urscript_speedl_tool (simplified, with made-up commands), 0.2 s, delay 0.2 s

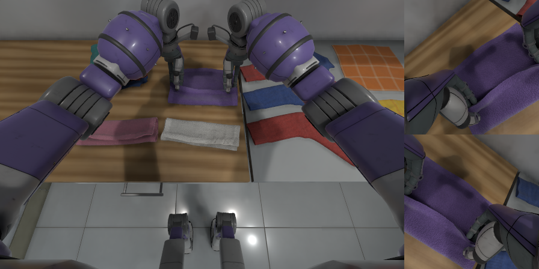R 89 460 386, -3 82 -58, 4 58 82, 18, tips 15 30 124, 21 63 125, 4 63 125, -13 64 121. L -85 460 398, -3 82 -57, -4 -57 -82, 18, tips 15 -30 125, 21 -63 125, 4 -64 125, -12 -64 122. Base. Head 0 66. Camera 1262, 0 91 41, 100 0 0

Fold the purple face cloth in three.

right: speedl(in_tool([0.001, 0.032, -0.027, -0.14, 0.01, -0.01]), a=5)
right: rq_move(190)
right: set_thumb([0.000, -0.005, 0.000])
right: set_index([-0.001, 0.005, -0.001])
right: set_middle([0.000, 0.006, 0.000])
right: set_ring([0.000, 0.006, 0.000])
left: speedl(in_tool([0.001, -0.037, -0.028, 0.17, -0.01, -0.01]), a=5)
left: rq_move(193)
left: set_thumb([0.000, 0.007, 0.000])
left: set_index([0.000, -0.007, 0.000])
left: set_middle([0.000, -0.007, 0.000])
left: set_ring([0.000, -0.006, 0.000])
set_base([0.000, 0.000, 0.00])
set_head([0.00, 0.00])
